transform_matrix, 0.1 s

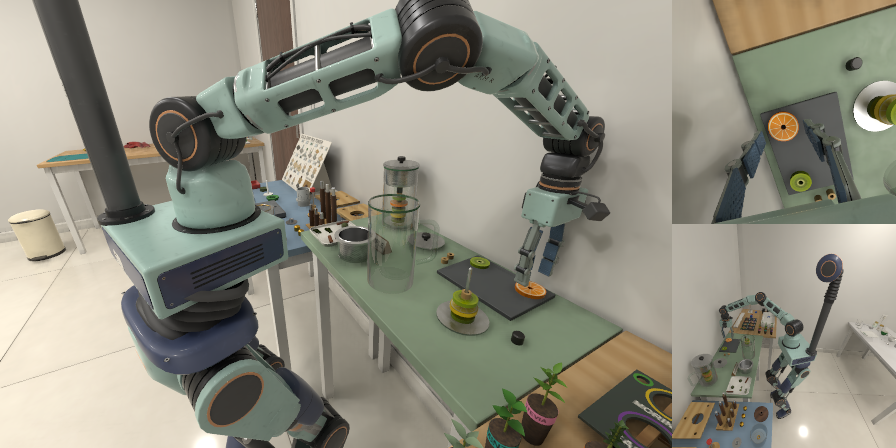R 504 -422 844, 0 0 -100, -94 34 0, 68. Base. Camera -177 -501 1205, 65 64 -40, 69 -72 -3
matrix: -0.341 -0.940 0.001 0.504 -0.940 0.341 -0.003 -0.422 0.002 -0.002 -1.000 0.844; gripper: 0.068
base: 0.000 0.000 0.000

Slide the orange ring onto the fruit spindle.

matrix: -0.342 -0.940 0.007 0.505 -0.940 0.342 -0.008 -0.422 0.005 -0.009 -1.000 0.841
